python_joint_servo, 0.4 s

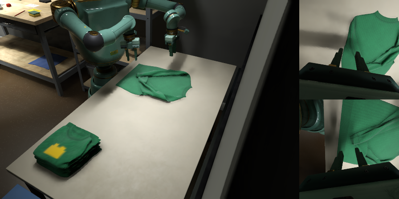R joints 87 6 -95 121 -146 114 -58, 307 26 127, 13 0 -99, 70 71 9, 37. L joints 72 52 -67 119 112 -121 123, 445 241 147, 11 4 -99, 34 -94 0, 38. Torso joints 320. Base. Camera 1246 -690 763, -57 52 -63, 67 74 1
right.servo_j([1.524, 0.108, -1.661, 2.108, -2.556, 1.992, -1.007])
right.gripper.move(0.037)
left.servo_j([1.255, 0.914, -1.177, 2.071, 1.954, -2.108, 2.143])
left.gripper.move(0.038)
torso.move(0.320)
base.move(0.000, 0.000, 0.000)

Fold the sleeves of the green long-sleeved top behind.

right.servo_j([1.476, 0.049, -1.674, 2.045, -2.546, 1.935, -0.698])
right.gripper.move(0.032)
left.servo_j([1.224, 0.889, -1.161, 1.992, 1.914, -2.082, 2.074])
